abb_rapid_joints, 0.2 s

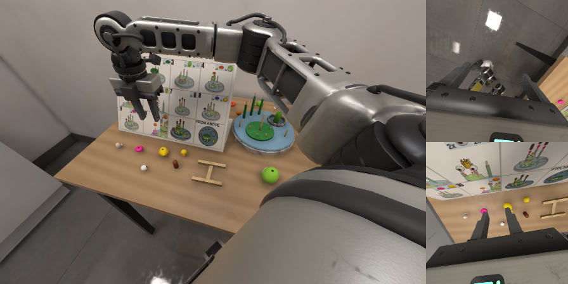R joints 95 30 -88 82 -86 95 -77, 509 -138 128, 0 0 -100, -77 -64 0, 36. L joints 101 71 -91 116 -83 97 -91, 380 310 133, 0 0 -100, 70 -71 0, 110. Torso joints 330. Base. Head -40 47. Camera 102 -51 404, 53 -44 -73, -64 -77 0
T_ROB_R: MoveAbsJ [95.5,29.6,-88.4,81.6,-86.1,95.1,-77.5], vmax, fine, tool0;
T_ROB_R: g_MoveTo 35.8;
T_ROB_L: MoveAbsJ [100.8,71.2,-91.0,115.8,-83.1,96.7,-90.5], vmax, fine, tool0;
T_ROB_L: g_MoveTo 110.0;
Set_torso [330.3];
Set_base [0.0,0.0,0.0];
Set_head [-39.5,46.5];

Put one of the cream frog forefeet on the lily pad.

T_ROB_R: MoveAbsJ [93.0,18.4,-89.4,67.8,-88.1,92.2,-76.6], vmax, fine, tool0;
T_ROB_L: MoveAbsJ [100.8,71.3,-91.0,115.8,-83.0,96.6,-90.6], vmax, fine, tool0;
